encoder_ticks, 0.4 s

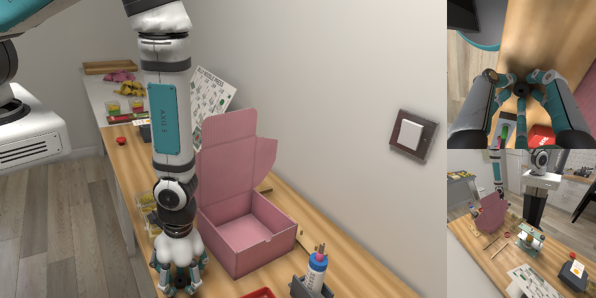R joints 52 53 126 5 2 -3, 282 -278 17, 0 0 -100, 59 -81 0, 40, tips 0 -28 147, 26 -9 147, 17 23 147, -17 23 147, -27 -9 146. Torso joints 822. Base. Camera 1 -688 606, 62 63 -46, 72 -69 3
2635,2648,3476,2108,2068,2013,40,0,-28,147,26,-9,147,17,23,147,-17,23,147,-27,-9,146,822,0,0,2048

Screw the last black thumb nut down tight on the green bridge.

2635,2648,3476,2117,2068,2005,26,0,-21,147,20,-6,147,13,18,147,-13,17,147,-21,-6,147,822,0,0,2048
